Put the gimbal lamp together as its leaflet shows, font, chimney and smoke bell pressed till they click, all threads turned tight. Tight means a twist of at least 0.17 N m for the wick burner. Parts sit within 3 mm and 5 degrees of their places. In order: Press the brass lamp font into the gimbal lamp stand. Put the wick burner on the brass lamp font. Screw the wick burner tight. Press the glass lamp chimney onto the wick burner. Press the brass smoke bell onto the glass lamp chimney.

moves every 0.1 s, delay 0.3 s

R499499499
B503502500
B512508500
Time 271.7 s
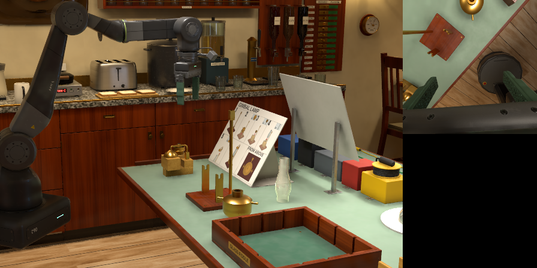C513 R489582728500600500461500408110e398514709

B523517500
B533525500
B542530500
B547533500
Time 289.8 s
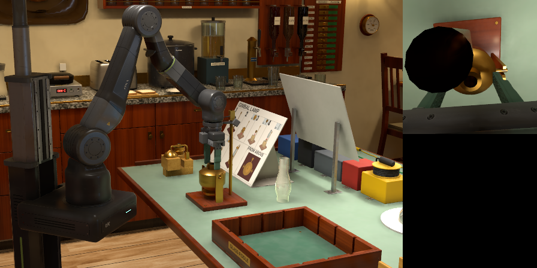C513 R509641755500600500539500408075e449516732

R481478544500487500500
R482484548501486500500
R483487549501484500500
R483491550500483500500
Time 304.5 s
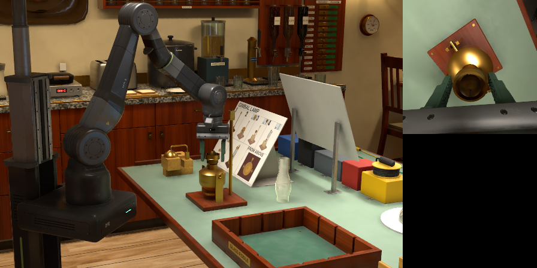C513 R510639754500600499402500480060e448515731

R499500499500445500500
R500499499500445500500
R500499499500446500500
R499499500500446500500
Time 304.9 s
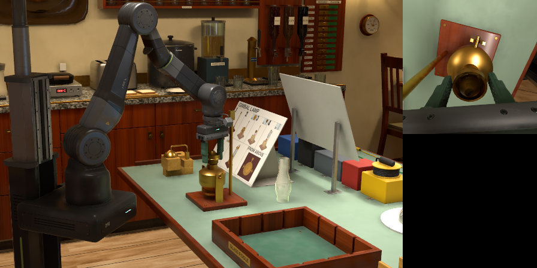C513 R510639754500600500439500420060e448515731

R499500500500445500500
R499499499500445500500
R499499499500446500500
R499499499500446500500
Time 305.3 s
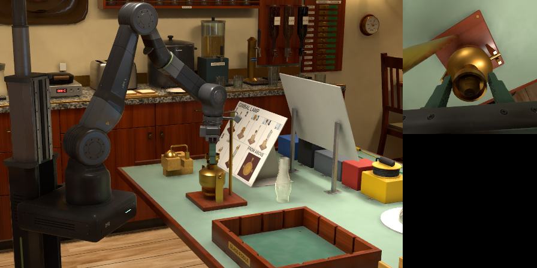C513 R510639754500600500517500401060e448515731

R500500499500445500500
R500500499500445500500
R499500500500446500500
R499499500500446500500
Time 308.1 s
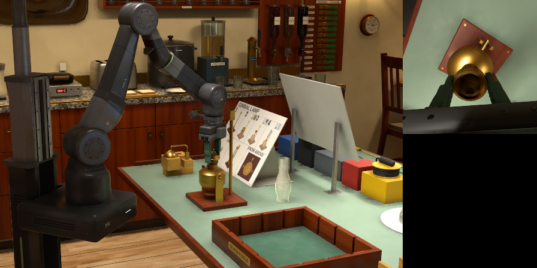C513 R510639754500600500569500572051e448515731

R499499500500554500500
R500499500500554500500
R500499500500555500500
R500499500500555500500
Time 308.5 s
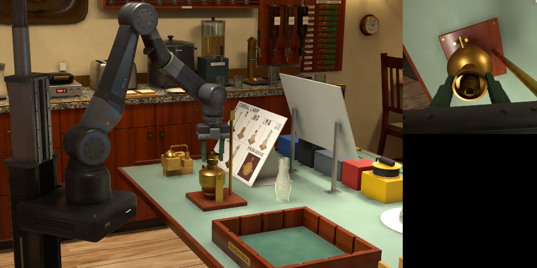C513 R510639754500600500599500489051e448515731

R500499499500554500500
R500499499500554500500
R500499499500555500500
R500499499500555500500
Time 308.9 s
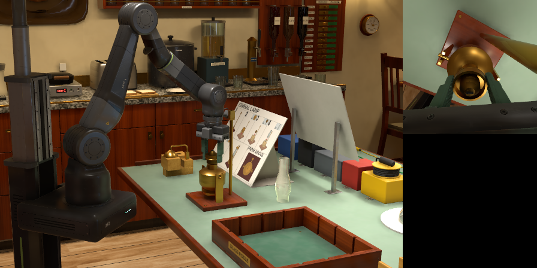C513 R510639754500600500567500426051e448515731

R500499499500554500500
R500499499500554500500
R500499499500555500500
R500499499500555500500
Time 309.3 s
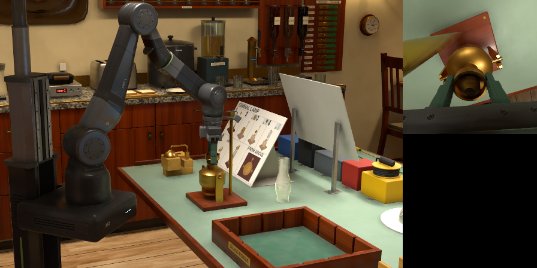C513 R510639754500600500482500402051e448515731

R500499499499555500500
R500499499499554500500
R500499499500554500500
R500499499500555500500
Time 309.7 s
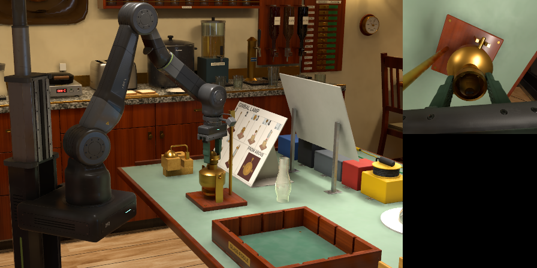C513 R510639754500600500422500438051e448515731

R500499499500550500500
R500499499500542500500
R500499499500529500500
R499498499500513500500
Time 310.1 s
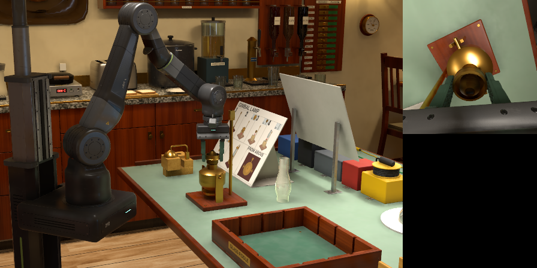C513 R510639754500600500402500522051e448515731

hold
hold
hold
hold
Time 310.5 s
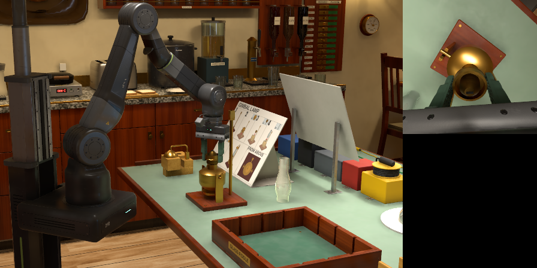C513 R510639754500600500412500547051e448515731

hold
R499497498
hold
hold
R499499499
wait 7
R499499499500500500510
R499499499500500500509
hold
hold
hold
hold
R500500500500497500500
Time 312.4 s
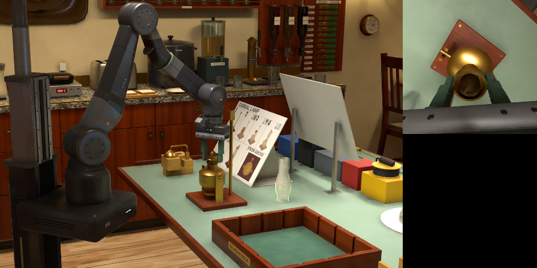C513 R510639754500600500411500546060e448515731

R499499499500485500500
R499497499500470500500
R499497499500457500500
R500499499500449500500
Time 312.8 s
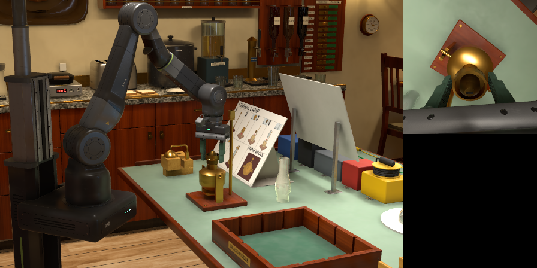C513 R510639754500600500405500532060e448515731

R500500499500446500500
R499499499500446500500
R499499499500446500500
R499499499500445500500
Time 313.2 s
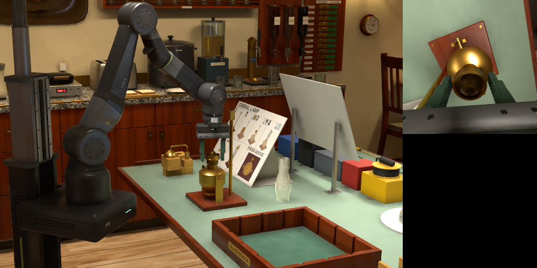C513 R510639754501600500409500458060e448515731

R499500499500445501500
R499499500500446501500
R500499500500446500500
R500499499501445500500
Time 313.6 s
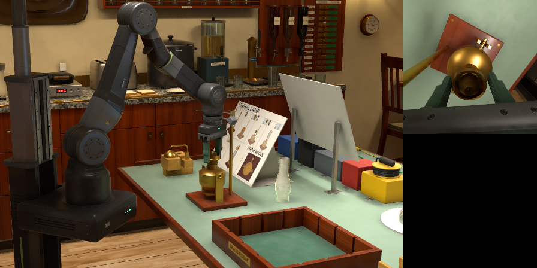C513 R510639753500600500459500409060e448515730

R499500499500445500500
R499500499500446500500
R499499500500446500500
R500499499500446500500
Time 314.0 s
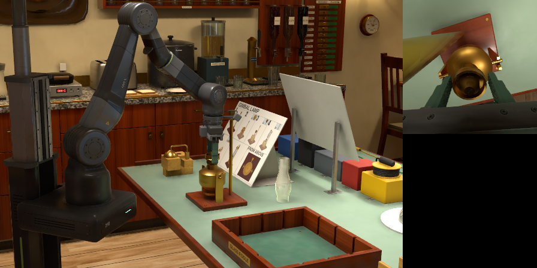C513 R510639753500600500539500408060e448515730

R499499499500445500500
R499500499500445500500
R499500500501446500500
R500499500501446500500
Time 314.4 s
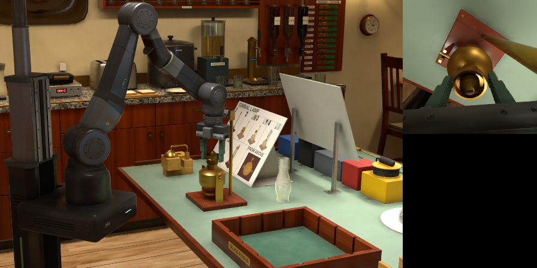C513 R510639753500600500597500475060e448515731

R500499499500445500500
R499499499500445500500
R499500499500446500500
R499500499500448499500
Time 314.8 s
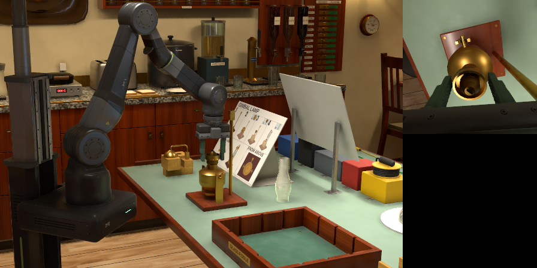C513 R510639754499600500584501554060e448515731

R499500499500455500500
R499499499500465500500
R500499499501481500500
R499499500501494500500
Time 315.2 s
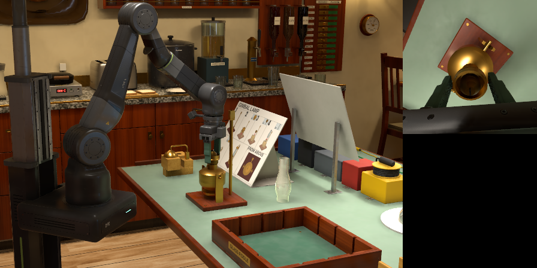C513 R510639754500600499534501594060e448515731

R500499500500499500500
R499499499500500500460
R499500499500500500460
R499500499500500500460
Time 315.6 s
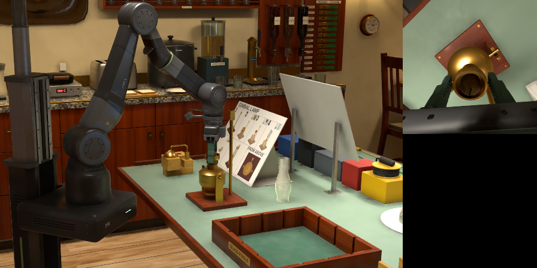C513 R510639754500600500517500599060e448515731

R499499499500500500460
R499499499500504500490
R499499499500516500490
R499499499500530500490
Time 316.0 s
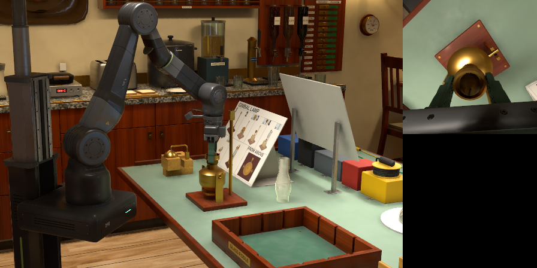C513 R510639754500600500517500598051e448515731

R499499499500543500500
R499499499500551500500
R499499499500554500500
R499499499500554500500
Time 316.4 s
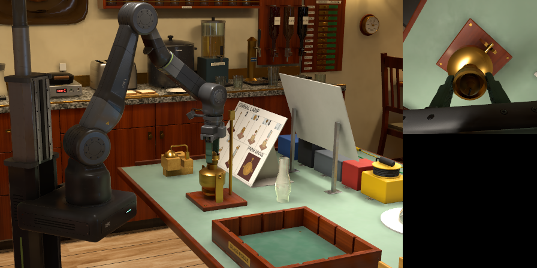C513 R510639754500600500563500578051e448515730

R499499499499555500500
R499499499499555500500
R499499499500554500500
R499499499500554500500
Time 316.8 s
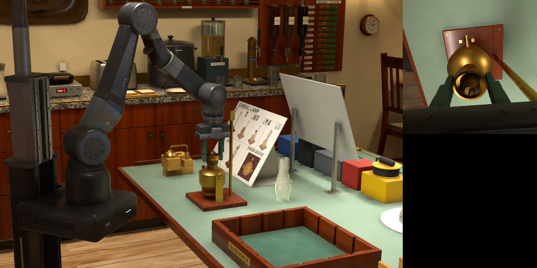C513 R510639754500600500600500507051e448515731

R499499499500555500500
R499499499500555500500
R499499499500554500500
R499499499500554500500
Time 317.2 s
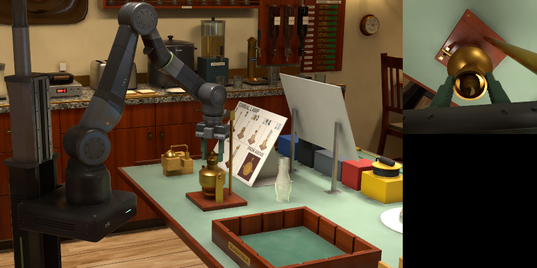C513 R510639754500600500580500440051e448515731

R499499499500555500500
R499499499500555500500
R499499499500555500500
R499499499500554500500
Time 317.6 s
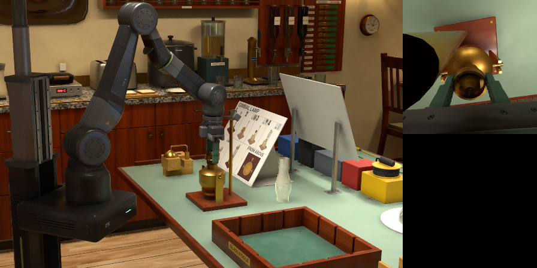C513 R510639754500600500511500401051e448515731

R499499499500554500500
R499499499500555500500
R499499499500555500500
R499499499500554500500
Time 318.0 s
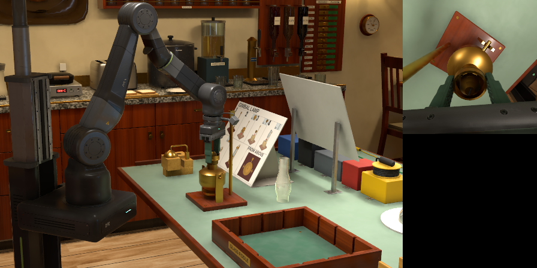C513 R510639754500600500427500431051e448515730

R499498499500554500500
R499498499500553500500
R499498499500546500500
R499498499500535500500
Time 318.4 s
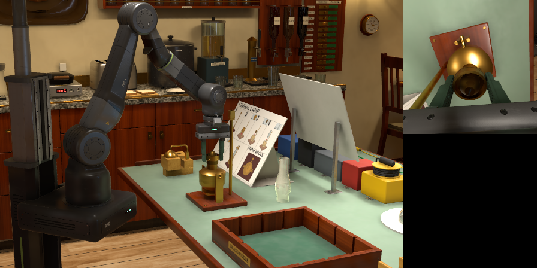C513 R510639754500600500400500496051e448515731

R499498499500519500500
hold
R499498499500501500500
hold
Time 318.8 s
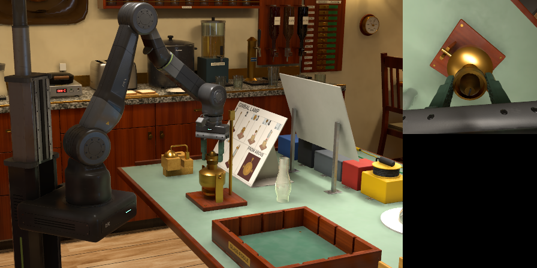C513 R510639754500600500411500546051e448515731

hold
R499498499500500500510
R499498499500500500509
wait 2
R499499499500497500500
R500500499500484500500
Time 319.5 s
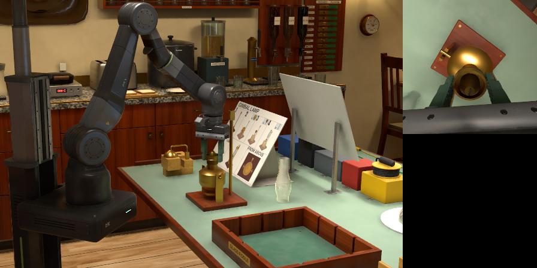C513 R510639754500600500412500547057e448515730

R500500500500470500500
R499500500500457500500
R499499499500449500500
R499499499500446500500
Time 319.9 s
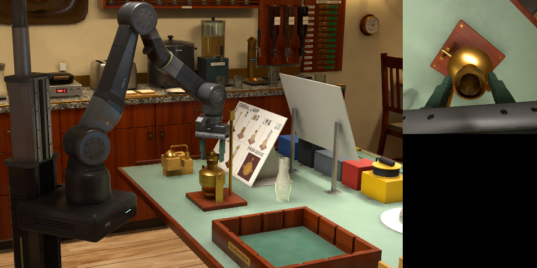C513 R510639753500600500405500532060e448515731

R499499499500446500500
R499500499500446500500
R500500499500445500500
R500499500500445500500
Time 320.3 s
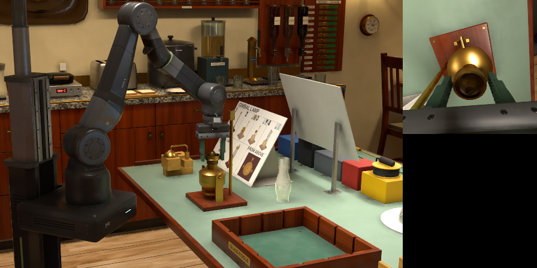C513 R510639754500600500414500449060e448515730

R499499500500446500500
R499499499500446500500
R499500499500445500500
R499500499500445500500
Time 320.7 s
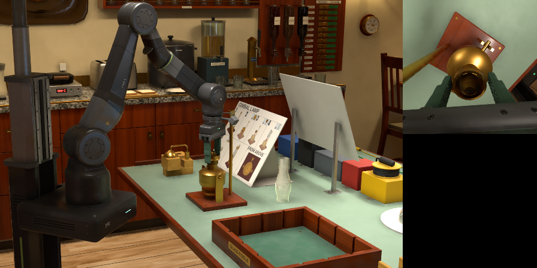C513 R510639754501600500469500405060e448515730

R499499499500446500500
R499499499500446500500
R500499500500446500500
R500500500500445500500
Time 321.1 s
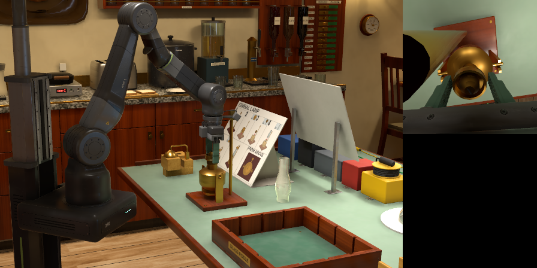C513 R510639754500600500548500412060e448515730

R499500499500445500500
R499499499500446500500
R499499499500446500500
R500499499500445500500
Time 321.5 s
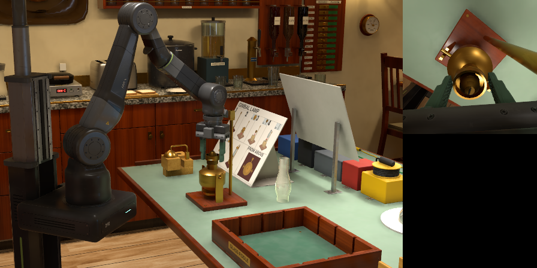C513 R510639754500600500599500485060e448515731

R500500499500445500500
R499500499500446500500
R499499500501448500500
R499499500501455500500
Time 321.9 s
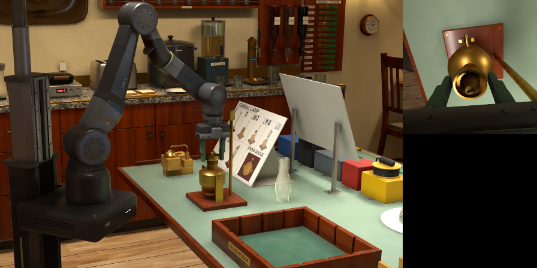C513 R510639753499600500578501562060e448515731

R500499499500465500500
R499500499500481500500
R499500499500494499500
hold
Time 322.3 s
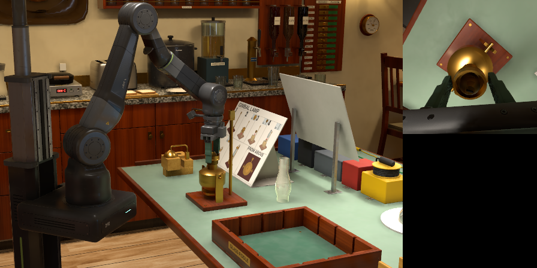C513 R510639754499600500528500596060e448515731

R499499499500500500460
R500499499500500500460
R500499500500500500460
hold
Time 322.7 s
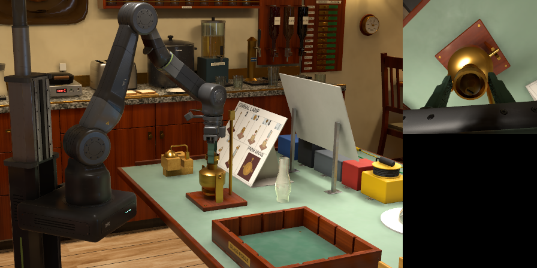C513 R510639753500600499517501599060e448515731

R499499499500500500460
R499499499500500500490
R499499499500504500490
R499499499500516500490
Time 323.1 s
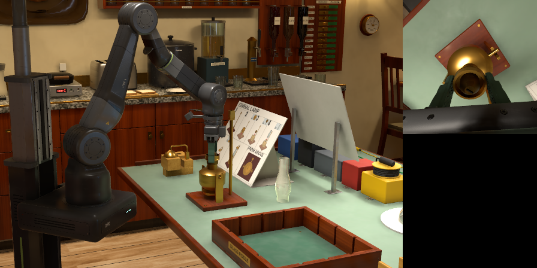C513 R510639754500600499517501599051e448515731

R499499499500530500500
R499499499500541500500
R499499499500548500500
R499499499500551500500
